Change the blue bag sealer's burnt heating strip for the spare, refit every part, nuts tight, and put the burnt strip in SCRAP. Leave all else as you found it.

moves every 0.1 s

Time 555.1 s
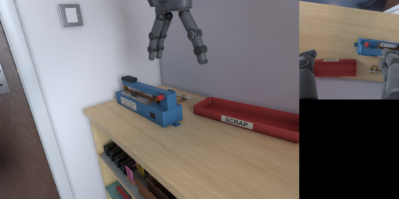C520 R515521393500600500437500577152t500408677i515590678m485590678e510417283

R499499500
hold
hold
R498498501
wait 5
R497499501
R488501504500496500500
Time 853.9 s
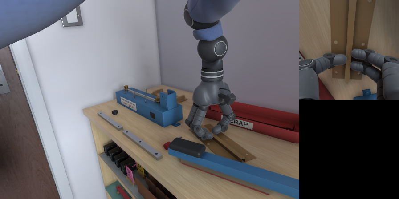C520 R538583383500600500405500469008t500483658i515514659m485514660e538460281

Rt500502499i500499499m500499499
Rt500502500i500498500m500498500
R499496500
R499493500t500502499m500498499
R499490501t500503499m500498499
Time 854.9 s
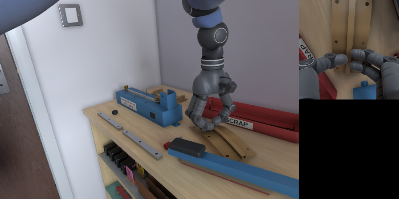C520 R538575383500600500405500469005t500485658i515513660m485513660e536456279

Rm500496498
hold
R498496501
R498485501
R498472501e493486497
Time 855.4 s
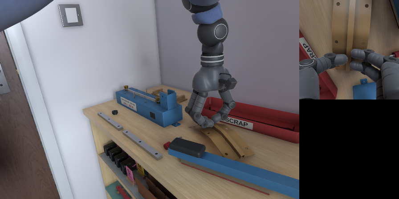C520 R538571383500600500405500469005t500485659i515513660m485513660e536455279

R498459502e490480497
R495451505500499500500e488477499
R490450512500498500500e486474507
R484453519499498500500e479463518
R477463529499497500500e480465528
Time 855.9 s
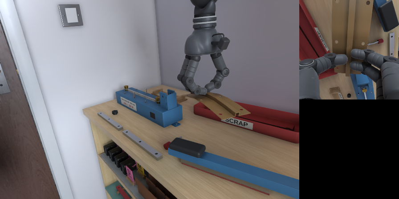C520 R532547390500600500406500466005t500485659i515513660m485513660e527439281

R472472536500496500500e486477533
R469483539500495500500
R468488541500495500500
R467492542500495500500e492494541
R466495543500495500500e491495541
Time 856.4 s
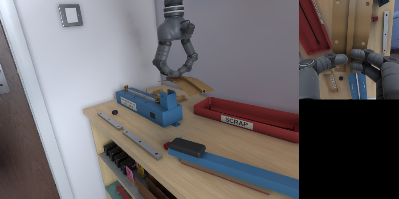C520 R515539411500600499409500458005t500485659i515513660m485513660e519430301

R465498543500495500500e492498541
R466499542501495500500e492500541
R467501542501495500500e490501541
R466502542501495500500e489503542
R466504543501495500500e488505543
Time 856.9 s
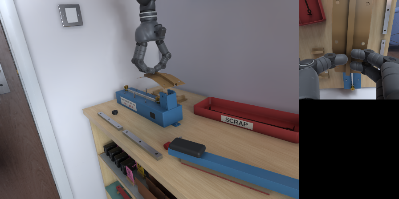C520 R496540434500600499414500449005t500485659i515513660m485513660e512429325

R467505542501495500500e487505543
R467508541500495500500e486507543
R468512540500495501500e487511543
R471521536501496500500e491516539
R477529529501497500500e495519533
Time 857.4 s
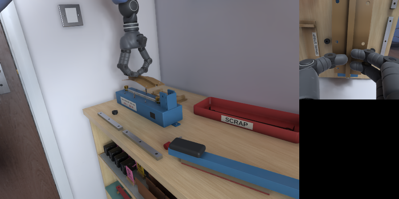C520 R478549455500600499419499442005t500485659i515513660m485513660e503432349

R486532517
R494528506501499500500
R498516500
R499504499
hold
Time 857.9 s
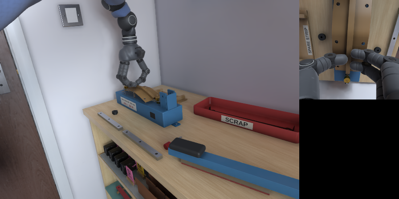C520 R476559457500600500419500441005t500485659i515513660m485513660e503439355

hold
R499501500
R500503500
R499506500
R499508500
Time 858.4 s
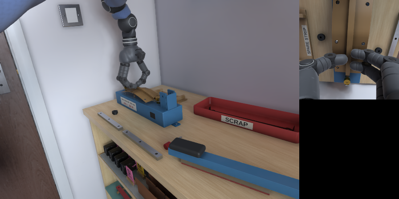C520 R476561457500600500419500441005t500485659i515513660m485513660e504440356

R499505500
hold
R498499500
hold
Rt500506497m500497499
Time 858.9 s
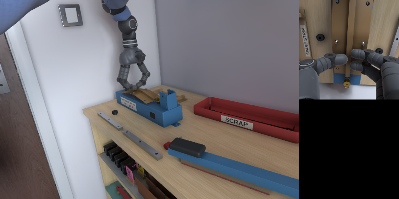C520 R476562457500600500419500441005t500485659i515513660m485513660e505441356

R499502501
R499505500
R499506500
R499506500
R498506500
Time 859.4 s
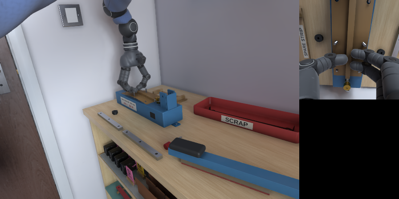C520 R476565457500600500419500441005t500485659i515513660m485513661e505443357

R498506500t500504497i500496498m500497499
Rt500501499i500499499m500499499
Rt500499500i500501500m500501500
Rt500498500i500502500m500502500
Rt500496500i500504500m500504500
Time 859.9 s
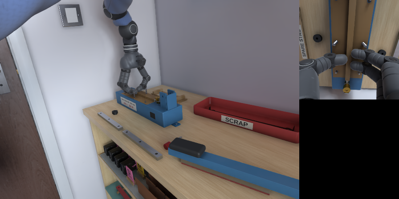C520 R476567457500600500419500441007t500484659i515514660m485514661e506444357

Rt500495500i500505500m500506500
Rm500504500
hold
hold
hold
R499496500
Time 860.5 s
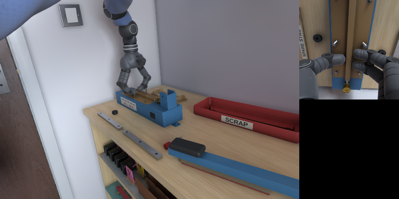C520 R476567457500600500419500441016t500480659i515518660m485518661e506444357

R499492499
R499481490
R499471479t500498500i500502500m500502500e501482478
R501475465e507482467
R501485454e514488461
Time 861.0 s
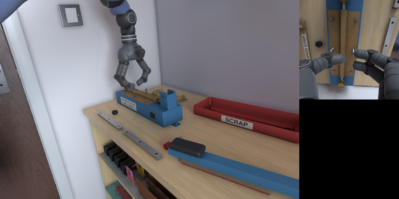C520 R477557446500600500419500441019t500478659i515520660m485520661e507437347

R502492450e517494458
R502495450e517496458
R501498449m500500499e516498458
R501498449e514498457
R501500449e514501456
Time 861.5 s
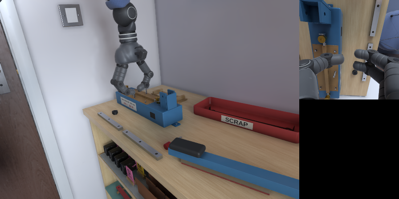C520 R480555418500600501420501441020t500478659i515520660m485520660e517433323

R501501449499501500500e513502456
R501502449e512503456
R501504449e511505456
R501509450e511509457
R501514454e511512461
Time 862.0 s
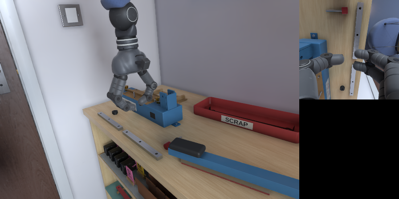C520 R482559390500600501419501441020t500478659i515520660m485520660e524435298

R501525463e512517473
R500534474e514521487
R499534486e513522500
R499527496e511518506
R499515499e507511504
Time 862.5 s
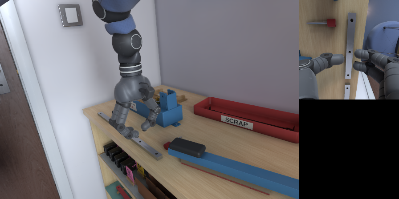C520 R483575380500600500419500441020t500478659i515520660m485520660e530445292

R498504500e503505500
Re501502498
hold
hold
hold
R499510500
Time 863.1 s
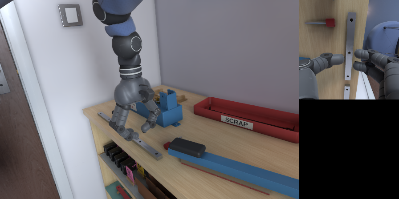C520 R483575380500600500419500441020t500478659i515520660m485520660e530445293

R499520500
R499518500
R499509500
hold
R499500500
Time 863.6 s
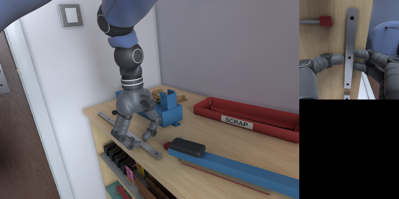C520 R483582380500600500419500441020t500478659i515520660m485520660e533450296

Rt500505500i500496500m500496500
Ri500495500m500495500
Rt500505500i500495500
Rt500504500i500495500m500495500
Rt500500499i500499499m500499499
